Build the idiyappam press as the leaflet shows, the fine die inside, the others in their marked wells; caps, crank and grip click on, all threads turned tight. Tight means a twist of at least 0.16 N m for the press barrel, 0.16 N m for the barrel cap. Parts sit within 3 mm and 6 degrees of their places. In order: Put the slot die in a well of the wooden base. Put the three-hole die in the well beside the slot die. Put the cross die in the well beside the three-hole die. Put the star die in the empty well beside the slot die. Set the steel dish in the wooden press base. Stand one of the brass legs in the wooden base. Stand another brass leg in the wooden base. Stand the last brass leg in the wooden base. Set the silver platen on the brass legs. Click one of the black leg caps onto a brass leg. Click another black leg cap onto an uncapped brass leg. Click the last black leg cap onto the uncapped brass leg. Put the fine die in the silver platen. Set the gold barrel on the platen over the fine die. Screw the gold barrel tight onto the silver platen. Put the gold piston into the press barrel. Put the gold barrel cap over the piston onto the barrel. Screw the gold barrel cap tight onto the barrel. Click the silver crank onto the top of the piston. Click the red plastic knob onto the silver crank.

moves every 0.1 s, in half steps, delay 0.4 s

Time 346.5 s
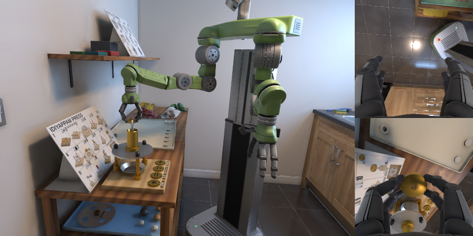C516 R438586536500600500594500535038t519473646i518528646m482528646r482472646e506535571 L575592426501600500504500600126t518574647i518426646m482426647r482574647e597553496

R525452409500462500500e486468446
R523458408498464500500
R522466404498464500500
R520472402498462500500e484476434
R518478402498462500500
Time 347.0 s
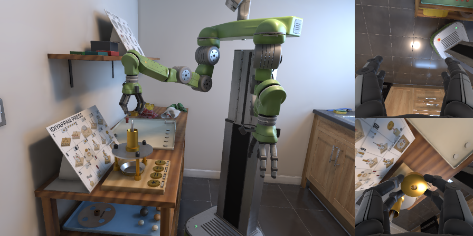C516 R445569511500600501574499568038t519473646i518528646m482528646r482472646e504525559 L575592425500600500504500600126t518574647i518426646m482426647r482574647e597553496

R516484407498466500500
R514490415498470500500
R511498440498476500500t498521492i501469487m501469487r501532487
R507502465498484500500i501469487m501469487r501532487
R502502486i501469487m501469487r501532487
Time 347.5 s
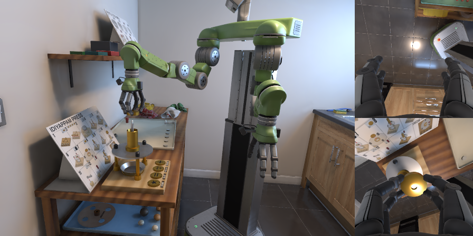C516 R450562485500600501547499588037t520474646i518527646m482528646r482472646e500518543 L575592425500600500504500600126t518574647i518426646m482426647r482574647e597554496

Ri501469488m501469488r501532487e497518494
Ri501469488m501469488r501532487
R501498506i501469488m501469488r501532487
R501498504498500500500i501469488m501469488r501532487
Ri502469488m502469488r502532487
